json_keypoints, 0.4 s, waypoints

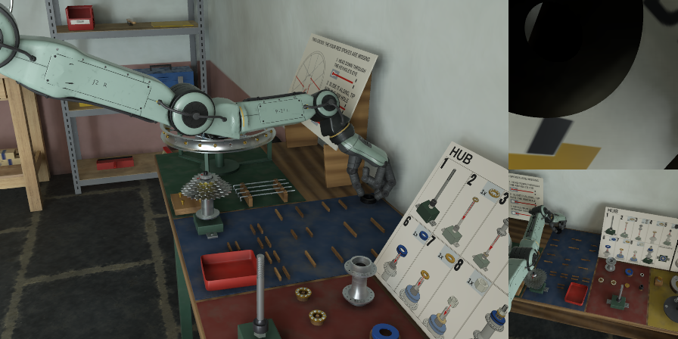R 885 157 27, 1 -2 -100, 94 -34 2, 24, tips 20 41 147, 31 84 149, 8 84 149, -13 50 70. Base. Camera 402 -979 586, 15 91 -38, 99 -16 -1
{"arm": {"points": [884.4, 159.5, 147.3, 864.9, 164.8, 27.0, 906.0, 149.8, 27.7], "thumb": [20.1, 41.3, 147.2], "index": [30.5, 84.0, 149.2], "middle": [7.8, 84.5, 149.0], "ring": [-13.3, 49.9, 70.2]}, "base": [0.0, 0.0, 0.000]}

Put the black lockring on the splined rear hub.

{"arm": {"points": [884.3, 159.6, 147.8, 868.3, 163.7, 27.5, 902.6, 151.1, 28.1], "thumb": [20.2, 46.4, 146.2], "index": [30.5, 80.9, 149.2], "middle": [7.8, 81.4, 149.0], "ring": [-13.3, 50.9, 68.2]}, "base": [-0.1, 0.0, 0.000]}
